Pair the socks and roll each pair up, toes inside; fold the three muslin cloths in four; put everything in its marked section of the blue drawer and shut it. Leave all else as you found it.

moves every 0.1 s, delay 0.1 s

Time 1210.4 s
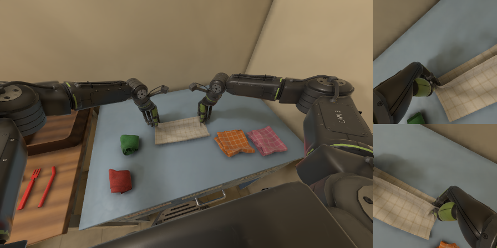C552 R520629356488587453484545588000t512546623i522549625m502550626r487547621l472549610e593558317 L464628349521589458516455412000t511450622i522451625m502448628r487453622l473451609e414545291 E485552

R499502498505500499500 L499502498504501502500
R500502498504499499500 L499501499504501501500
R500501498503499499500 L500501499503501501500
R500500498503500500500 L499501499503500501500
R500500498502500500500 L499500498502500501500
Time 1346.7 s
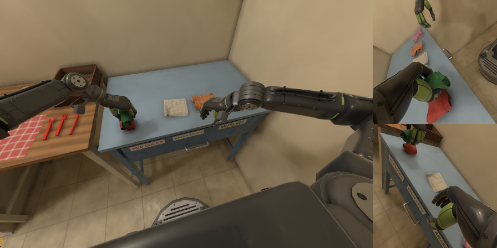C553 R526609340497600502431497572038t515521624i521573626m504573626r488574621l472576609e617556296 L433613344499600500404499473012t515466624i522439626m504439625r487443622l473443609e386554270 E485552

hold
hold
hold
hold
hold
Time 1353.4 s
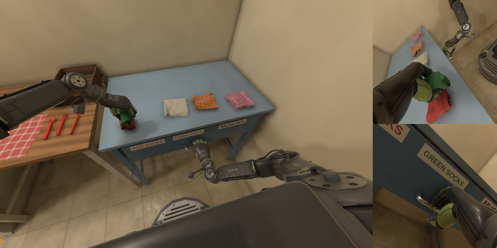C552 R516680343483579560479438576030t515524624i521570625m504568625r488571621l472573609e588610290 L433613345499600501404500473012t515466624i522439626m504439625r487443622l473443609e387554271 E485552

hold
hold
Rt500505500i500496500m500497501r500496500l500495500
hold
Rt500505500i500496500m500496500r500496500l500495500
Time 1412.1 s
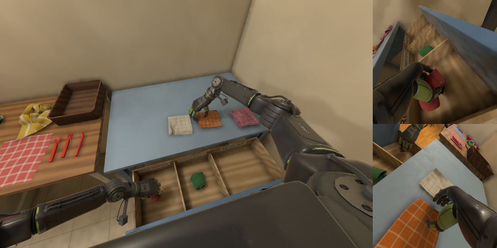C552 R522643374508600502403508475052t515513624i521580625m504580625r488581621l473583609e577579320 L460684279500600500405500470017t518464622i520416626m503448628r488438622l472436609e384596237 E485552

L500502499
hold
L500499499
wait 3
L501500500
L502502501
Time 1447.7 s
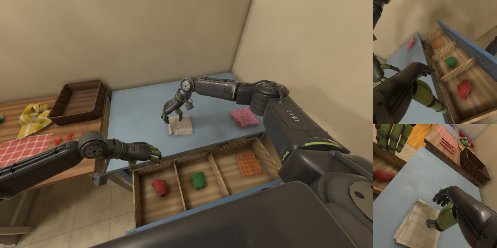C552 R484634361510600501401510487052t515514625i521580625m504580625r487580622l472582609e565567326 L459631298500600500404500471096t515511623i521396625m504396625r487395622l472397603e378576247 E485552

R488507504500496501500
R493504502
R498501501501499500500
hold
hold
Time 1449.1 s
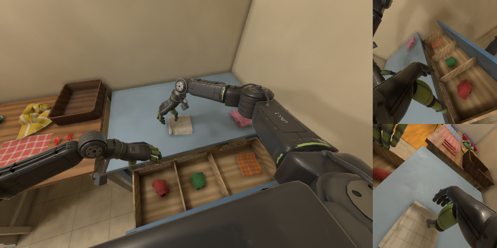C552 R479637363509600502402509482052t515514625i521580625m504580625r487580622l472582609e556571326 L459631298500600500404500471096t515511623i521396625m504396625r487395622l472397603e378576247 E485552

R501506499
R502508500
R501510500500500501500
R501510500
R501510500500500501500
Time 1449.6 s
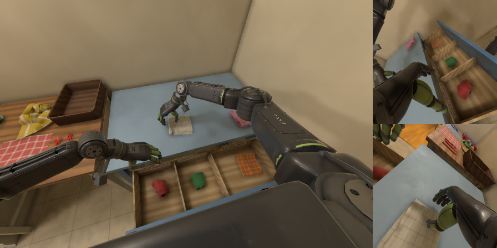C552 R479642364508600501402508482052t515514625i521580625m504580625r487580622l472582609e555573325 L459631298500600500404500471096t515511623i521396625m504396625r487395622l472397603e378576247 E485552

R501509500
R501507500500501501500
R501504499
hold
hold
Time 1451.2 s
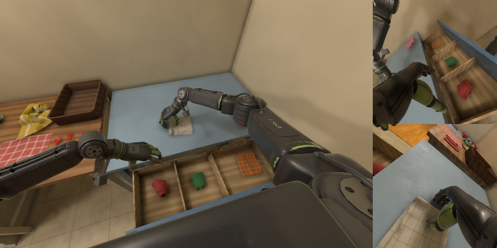C552 R480649364506600501402506482051t515514625i521580625m504580625r487580622l472582609e553578324 L459631298500600500404500471096t515511623i521396625m504396625r487395622l472397603e378576247 E485552

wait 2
Rt500506499i500495500m500496500r500495500l500494500
hold
Rt500505500m500495500r500495500l500494500
Rt500504500i500495500m500496500r500495500l500494500
Rm500496500r500495500l500494500
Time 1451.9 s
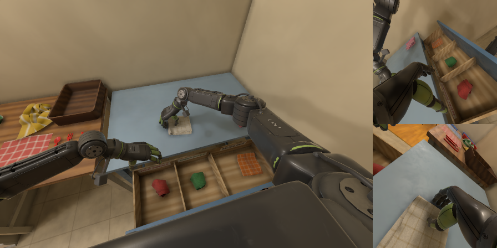C552 R479649364506600501402506482043t515519624i521577625m504575625r487575622l472576609e553579324 L459631298500600500404500471096t515511623i521396625m504396625r487395622l472397603e378576247 E485552

R503502499t500504500i500495500m500496500r500495500l500494500
Rt500504500i500495500m500496500r500495500l500495500
Rt500504500m500496500r500495500l500495500
Rt500504500i500495500m500496500r500495500l500495500
Rt500504500i500495500m500496500r500495500l500495500
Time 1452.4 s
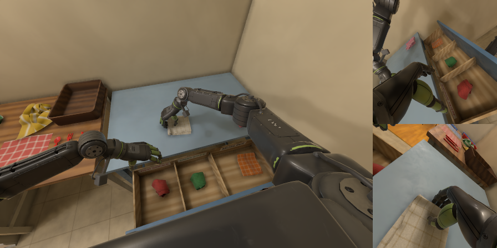C552 R479649364506600501402506483034t515522624i521573625m504569625r487568622l472568609e553579324 L459631298500600500404500471096t515511623i521396625m504396625r487395622l472397603e378576247 E485552

Rt500505500i500495500m500496500r500495500l500495500
Rt500505500i500494500m500496500r500495500l500495500
Rt500505500i500494500m500495500r500495500l500495500
Rt500506500i500494500m500495500r500495500l500495500
Rt500506500i500494500m500495500r500495500l500495500
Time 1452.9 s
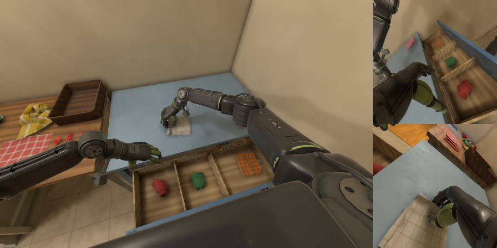C552 R479649364506600501402506483024t515527625i521567626m504563625r487560622l472560609e553578324 L459631298500600500404500471096t515511623i521396625m504396625r487395622l472397603e378576247 E485552

Rt500507500i500493500m500495500r500495500l500495500
Rt500506499i500493499m500495500r500495500l500495500
R501501499t500503499i500493499m500495500r500495500l500495500
Ri500494500m500495500r500494500l500495500
Ri500495500m500494500r500494500
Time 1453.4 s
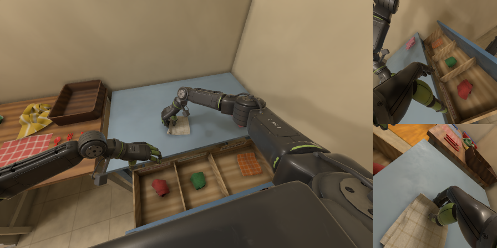C552 R480649364507600501402507483012t515530625i521558625m504556626r487553622l472552609e553578324 L459631298500600500404500471096t515511623i521396625m504396625r487395622l472397603e377576247 E485552

R501501498i500494500m500494500
Ri500493499m500494499
R502502499i500493499m500495500
Rt501511498i499495498m500497499
Rt503528490i498487494m501493496
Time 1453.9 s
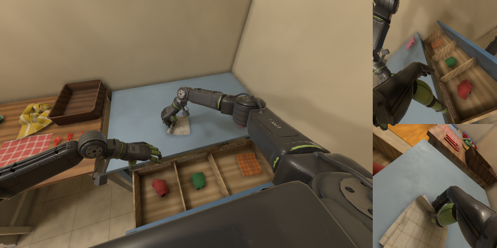C552 R479649364506600501402507482006t515529625i522551626m504549626r487547622l472549609e553578324 L459631298500600500404500471096t515511623i521396625m504396625r487395622l472397603e378576247 E485552

Rt505543480i497479489m501489493
Rt507546475i497477488m501486492
hold
Ri497476487
Rt506544475
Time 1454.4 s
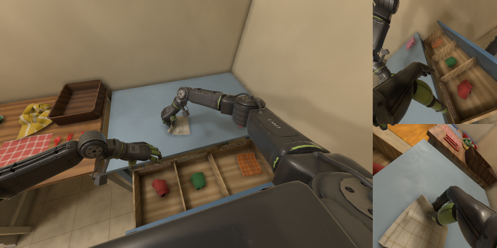C552 R479649364506600501402507483000t515534624i521549625m505550626r487547622l472549609e553578324 L459631298500600500404500471096t515511623i521396625m504396625r487395622l472397603e378576247 E485552

hold
hold
hold
R502501498
hold
R502502499
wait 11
R502501499
hold
hold
R502499499
hold
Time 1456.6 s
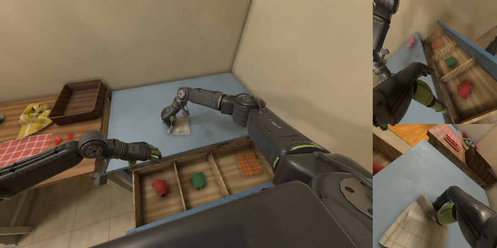C552 R479649364506600501402507482000t515535624i521549625m505550626r487547622l472549609e553578324 L459631298500600500404500471096t515511623i521396625m504396625r487395622l472397603e378576247 E485552

R503497498
R503494498
R503491499
R503489499500500499500
R504487499
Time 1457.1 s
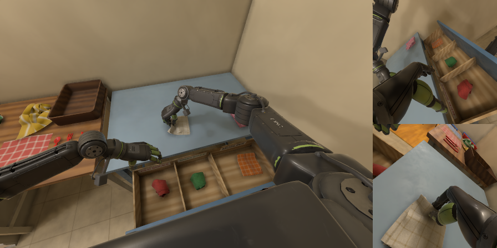C552 R480647364507600501402507483000t515535624i521549625m505550627r487547622l472549609e555577324 L459631298500600500404500471096t515511623i521396625m504396625r487395622l472397603e378576247 E485552

R504486498
R503487498500501499500
R503488498
R503490499
R502492499
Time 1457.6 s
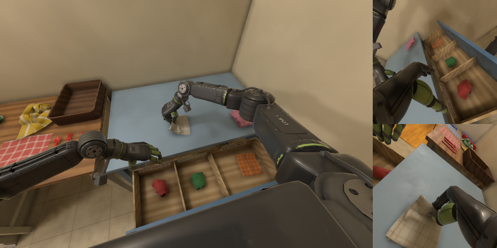C552 R482640364508600501402509483000t515535624i521549625m505550627r487547622l472549609e558574325 L459631298500600500404500471096t515511623i521396625m504396625r487395622l472397603e378576247 E485552

R502494499
R502495499
hold
hold
hold
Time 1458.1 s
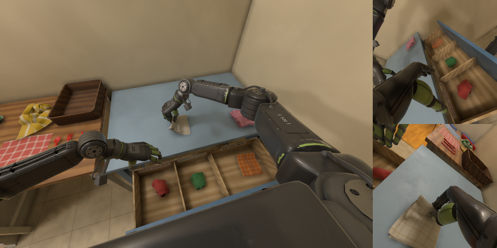C552 R482638364508600501402508483000t515535624i521549625m505550627r487547622l472549609e559572325 L459631298500600500404500471096t515511623i521396625m504396625r487395622l472397603e378576247 E485552

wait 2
R501497499
R502494499
R504490499501501499500
R506486500
R508482499500501499500
R510480499500502499500e510486502
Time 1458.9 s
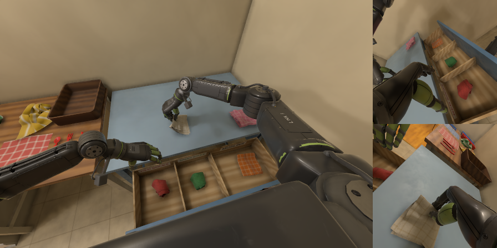C552 R484634364509600502402510485000t515535624i521549625m505550627r487547622l472549609e562569326 L459631298500600500404500471096t515511623i521396625m504396625r487395622l472397603e378576247 E485552

R513477498500504499500
R515475497500505499500
R518474496500506498500
R520474494500508497500
R523478492500509497500
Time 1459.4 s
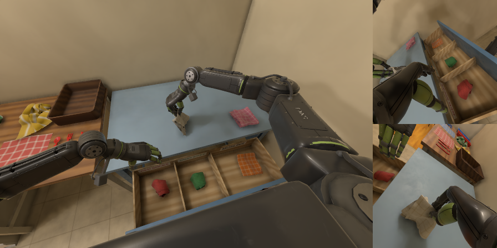C552 R491622363512599501401512492000t515535624i521549625m505550627r487547622l472549609e570562326 L459631298500600500404500471096t515511623i521396625m504396625r487395622l472397603e377576247 E485552

R525481490500510497500i497475487
R527485488499511496500
R528488487499511496500e525486491
R528491486499511496500t507545475
R528492486499511496500
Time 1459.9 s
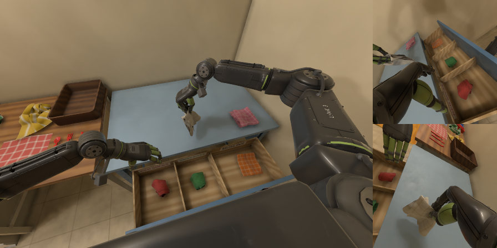C552 R506613357518598498403518513000t514534624i521548625m505550627r487547622l472549609e587554321 L459632298500600500404500471096t515511623i521396625m504396625r487395622l472397603e377576247 E485552

R529497484499510495500
R529497484499510496500
R530498483499510496500
R530499483499510496500
R529501483499510496500
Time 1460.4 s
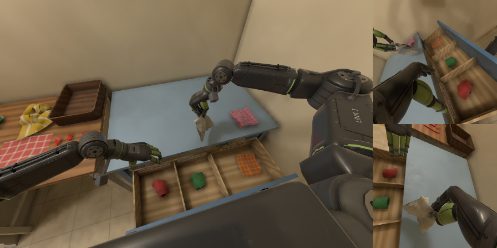C552 R520612349524597492408525530000t514535624i521548625m505550627r487547622l472549609e598552314 L459632298500600500404500471096t515511623i521396625m504396625r487395622l472397603e377576247 E485552

R528502483498511496500
R528503482498511497500
R527503482499511497500
R527505481499511497500
R526507480498511497500
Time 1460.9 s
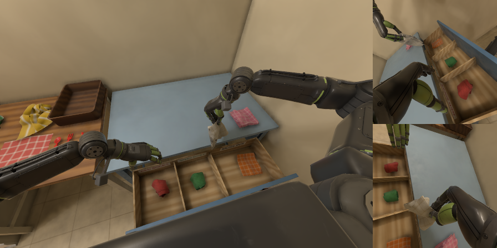C552 R536614340527595485418531547000t514535624i521548625m505550627r487547622l472549609e611552304 L459632298500600500404500471096t515511623i521396625m504396625r487395622l472397603e377576247 E485552

R526508480498512498500
R525509480498512498500
R524510480499512498500
R523512480499512498500
R522514480499512499500
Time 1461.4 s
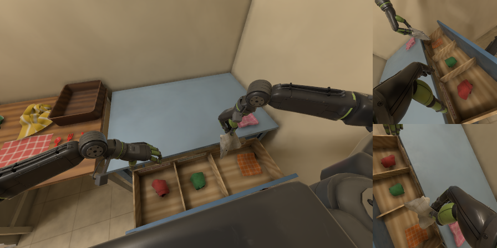C552 R551619328526593475433536565000t514535624i521548625m505550627r487547622l472549609e622553288 L459632299500600500404500471096t515511623i521396625m504396625r487395622l472397603e377576247 E485552

R520516481499511499500
R519518481499511499500
R517519481500511499500
R516521481500511500500
R514523481501511500500
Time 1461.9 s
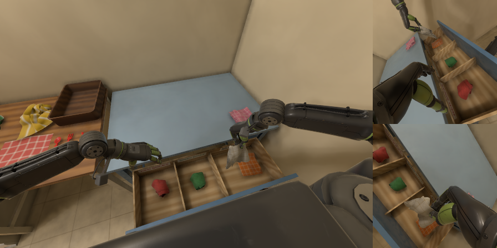C552 R562630318521593469449537577000t514535624i521548625m505550627r487547622l472549609e628553276 L459632299500600500404500471096t515511623i521396625m504396625r487395622l472397603e377576247 E485552

R513524481501510500500
R512524481501510500500
R511524481502510501500e503501487
R509525480502510501500e502502489
R508524480502509501500
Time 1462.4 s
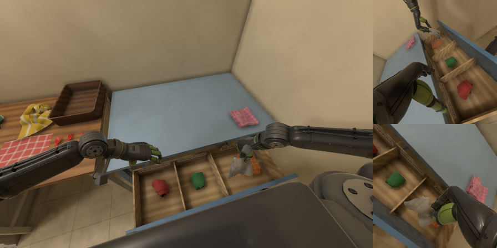C552 R568642309515593467463536586000t514535624i521548625m505550627r487547622l472549609e629553270 L459632299500600500404500471096t515511623i521396625m504396625r487395622l472397603e377576247 E485552

R507523482503507501500
R506521484503506501500
R504518486503505500500
R502515489502503500500
R502512492502502501500
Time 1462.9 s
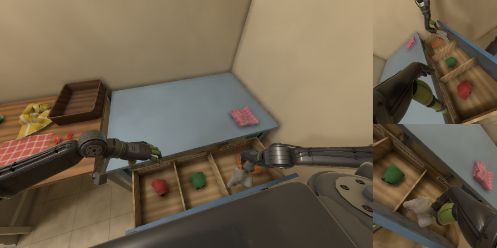C552 R572654300509595470474531591000t514535624i521548625m505550627r487547622l472549609e630553269 L459631299500600500404500471096t515511623i521396625m504396625r487395622l472397603e377576248 E485552

R502508494
R500504496
R499501497
hold
hold
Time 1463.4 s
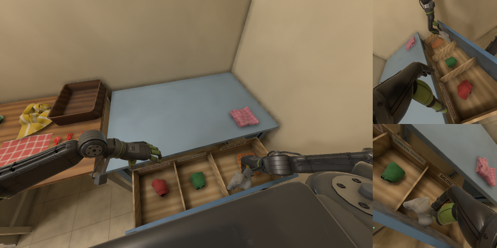C552 R572658297508596472475529592000t514535624i521548625m505550627r487547622l472549609e629554271 L459631299500600500404500471096t515511623i521396625m504396625r487395622l472397603e377576248 E485552

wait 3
R499499499
hold
R499499499
hold
hold
R500501499
R500503499
R501506500501500500500
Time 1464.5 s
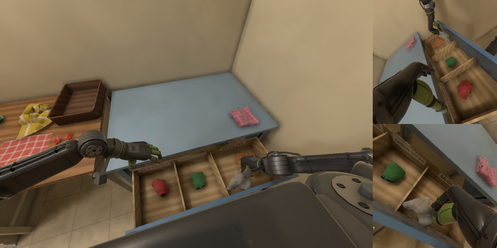C552 R572659297508596472475529592000t514535624i521548625m505550627r487547622l472549609e629555272 L459631299500600500404500471096t515511623i521396625m504396625r487395622l472397603e377576248 E485552

R502509500
R502512501501500500500
R502515503501500501500
R502517505502500501500
R500517507
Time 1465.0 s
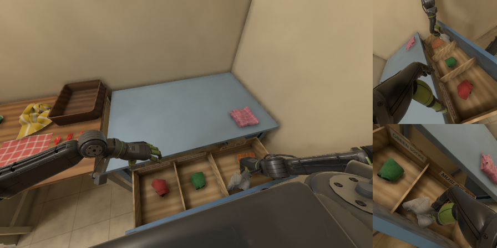C552 R573666299507596473475528593000t514535624i521548625m505550627r487547622l472549609e628557275 L459631299500600500404500471096t515511623i521396625m504396625r487395622l472397603e377576248 E485552

R498517509502500500500
R498517511502500500500
R497516513
R496515514502500500500
R495514515
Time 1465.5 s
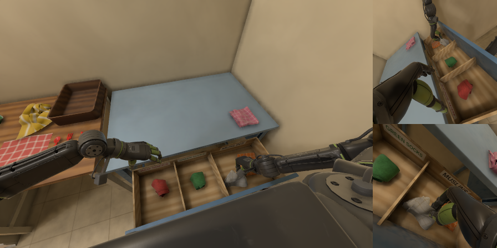C552 R572676305507597476474525593000t514535624i521548625m505550627r487547622l472549609e624564283 L459631299500600500404500471096t515511623i521396625m504396625r487395622l472397603e377576247 E485552

R495513515
R495513516501500501500
R495512516
R494512516501500500500
R494511517502500500500
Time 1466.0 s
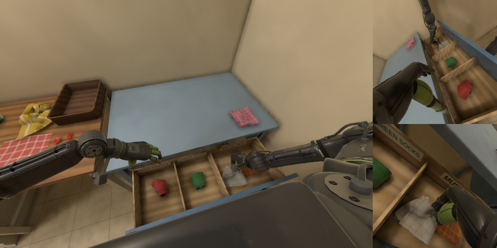C552 R570684314506597478474523594000t514535624i521548625m505550627r487547622l472549609e619570290 L459631299500600500404500471096t515511623i521396625m504396625r487395622l472397603e377576247 E485552

R494511517
R494511517e487508513
R494509516501500500500e487507513
R495507515
R496506511
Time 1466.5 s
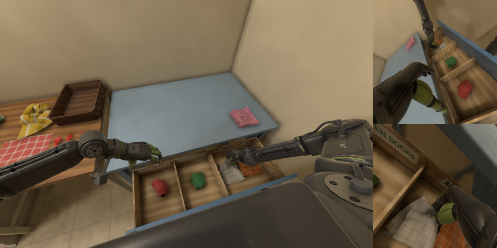C552 R567691324506598479474521594000t514535624i521548625m505551627r487547622l472549609e611576297 L459632299500600500404500471096t515511623i521396625m504396625r487395622l472397603e377576247 E485552

R497504509501500500500
R497503506
R499501503
R499500501
hold
